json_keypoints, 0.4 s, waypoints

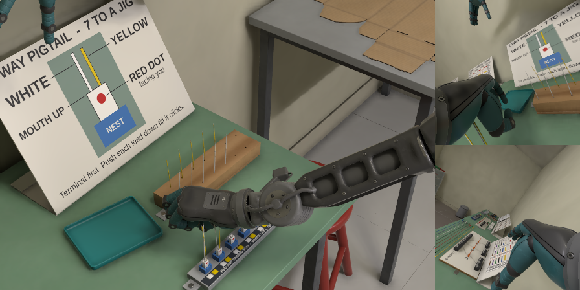R 518 -79 405, 41 8 -91, 90 15 41, 96, tips 15 -12 123, 21 106 124, 4 106 125, -13 107 122. L 369 117 59, 20 -47 -86, -63 62 -48, 6, tips 18 -32 106, 18 -62 108, 6 -44 74, -10 -40 65. Base. Camera 830 818 941, -47 -61 -64, -79 62 -1
{"right": {"points": [469.3, -87.8, 514.0, 466.0, -87.7, 380.8, 570.1, -69.8, 428.6], "thumb": [14.9, -12.1, 123.1], "index": [21.1, 105.7, 124.2], "middle": [3.9, 106.3, 125.3], "ring": [-12.5, 106.7, 121.6]}, "left": {"points": [345.3, 172.9, 162.0, 360.7, 125.0, 52.4, 377.0, 109.0, 64.7], "thumb": [17.8, -32.1, 106.2], "index": [18.1, -62.4, 107.8], "middle": [6.2, -43.6, 74.0], "ring": [-10.0, -40.3, 65.5]}, "base": [0.0, 0.0, 0.000]}

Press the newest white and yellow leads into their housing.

{"right": {"points": [468.5, -88.1, 513.7, 465.0, -88.1, 380.5, 569.2, -70.1, 428.2], "thumb": [14.9, -12.0, 123.1]}, "left": {"points": [340.8, 175.8, 140.8, 347.5, 135.3, 27.3, 364.9, 118.6, 37.2], "thumb": [17.9, -32.1, 106.2], "index": [17.4, -62.5, 107.7], "middle": [6.2, -43.7, 74.2], "ring": [-10.0, -40.6, 65.4]}}
